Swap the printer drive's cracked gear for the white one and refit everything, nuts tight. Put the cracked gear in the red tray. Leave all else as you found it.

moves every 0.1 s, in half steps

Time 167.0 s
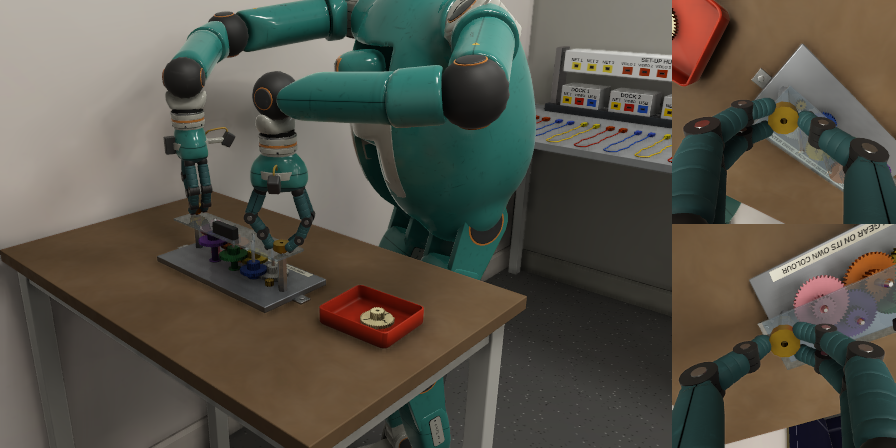C521 R433599552500600500534500406018t500481645i512515646m488516646e442529624 L478599504499600500402499518019t500520646i512485646m488483645e545535472

R500502497500612503500i500491497m500489496 L506500500501612499500
R499502496501612501500 L507500502501612499500
R499502496500612500500e502502496 L507500502500612497500
R499502496500612500500 L507500499500612497500
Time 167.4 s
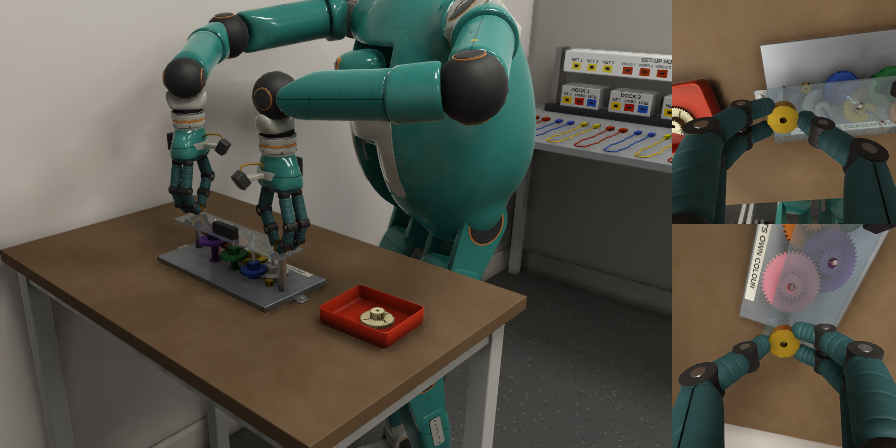C521 R433599551500600500454500411018t500480645i512515646m488516646e442529624 L477599505499600500447500585019t500520645i512484646m488483645e545533472

R500502497501612501500 L507500499501612499500
R500502497501612501500 L507500499501610499500
R500502497500612503500e500500500 L506500497499612499500
R500502497499614501500 L506500497499612499500t500483493i500510497
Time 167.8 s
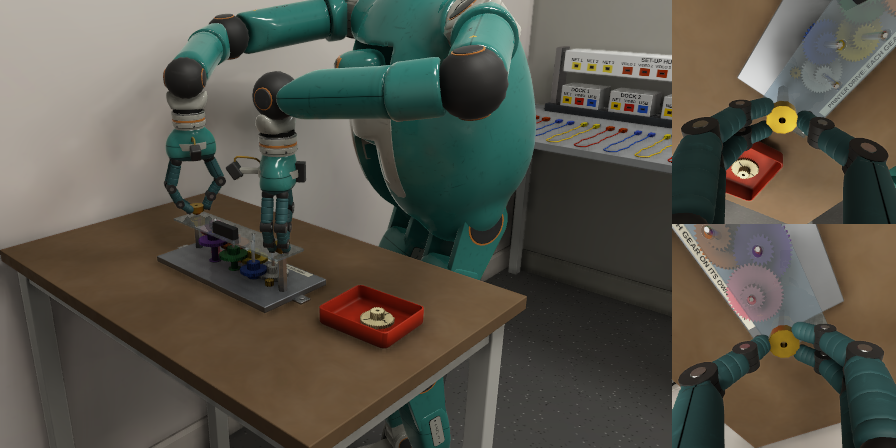C521 R433599551500600500403500475018t500480645i512515646m488516646e442530624 L478599505499600500526500596019t500519645i512483646m488482646e545532471

R500502497500614500500 L506500497501612499500
R497502497500612500500e500502497 L504500496501612499500e500486497
R499502496501612501500 L504500496500610500500
R500502497501612501500 L503500495500610500500
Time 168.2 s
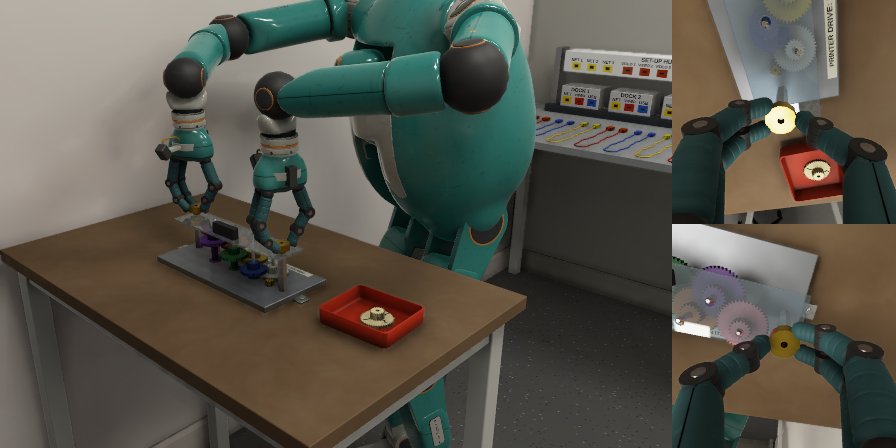C521 R433599551500600500416500555018t500481645i512515646m488516646e442530624 L478599505499600500589501546019t500518645i512482647m488481646e545529471

R500502497500612500500 L502500496500612497500
R499502499500608500500e500502500 L502500496500608497500
R499502499500586500500 L500500497500584500500
R499502499501558501500 L500500497500556500500
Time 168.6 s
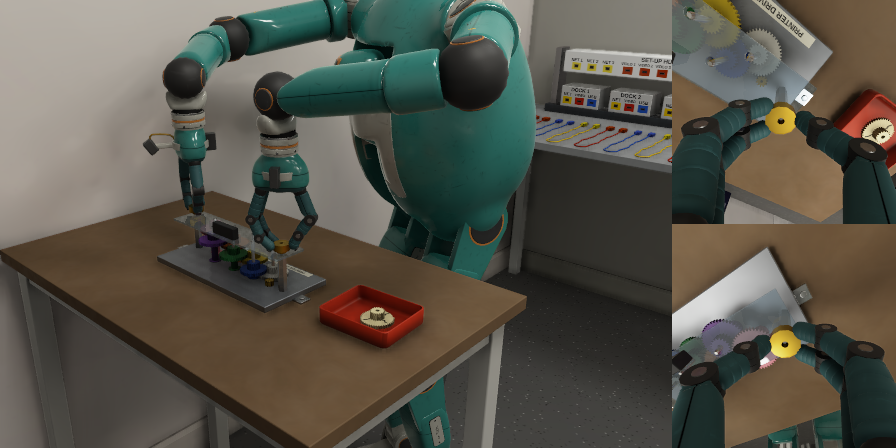C521 R433600551500600500471500596018t500481645i512515646m488517646e442531624 L478599505500600500598500479019t500518645i512483647m488481646e544528471

R499502499500530500500 L501500499500528500500
R499502499500512500500
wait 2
R499502499t500512495i500493497m500491497 Lt500489496i500509497m500510497
Rt500504499i500497499m500497499 Lt500496499i500503499m500504499
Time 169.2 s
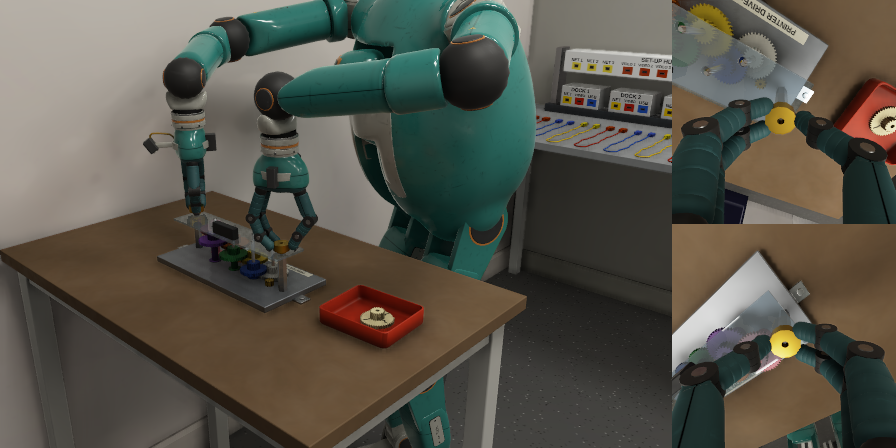C521 R433600551500600500480500598018t500481645i512516646m488517646e442531624 L478599505500600500596500471019t500518645i512482647m488481646e545528471

Rt500499500i500501500m500501500 Lt500501500i500499500m500499500
Rt500498500i500502500m500502500 Lt500502500i500498500m500498500
Rt500497500i500503500m500503500 Lt500503500i500497500m500497500
Rt500496500i500504500m500504500 L499500499500502500500t500504500i500496500m500496500
Rt500494500i500508500m500506500 Lt500505500i500494500m500495500
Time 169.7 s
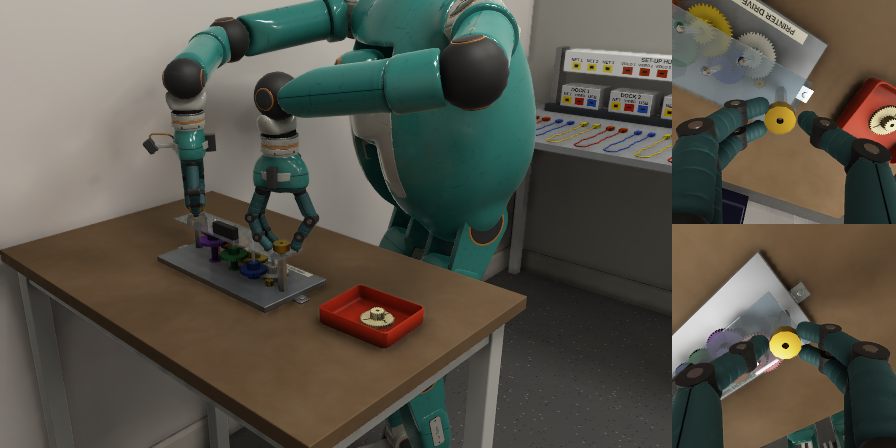C521 R433600551500600500480500598027t500477645i512520646m488521646e442531624 L478599504500600500596500471027t500522645i512478647m488477646e545528471

Rt500496500i500506500 L499500501500500500500t500505500m500497500
Rm500503500 Li500498500m500499500
L500500500
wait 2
R500498500500496500500 L500500500500498500500
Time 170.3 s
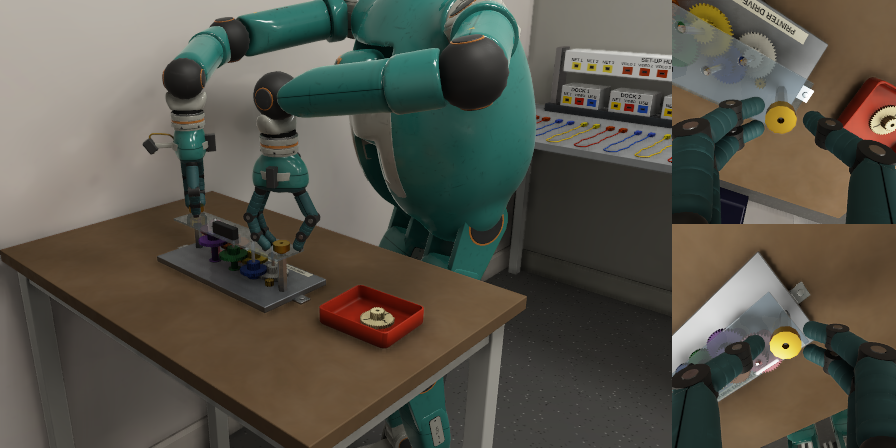C521 R433600551500600500480500598034t500474645i512525646m488525646e443531624 L478599504500600500596500471034t500526645i512475647m488475646e544528471

R500500500500482500500 L500500500500482500500
R500502500500462500500 L500502500500462500500
R500502500499432499500 L500502500500432500500
R500500500499408499500e499494501 L499500501500408500500
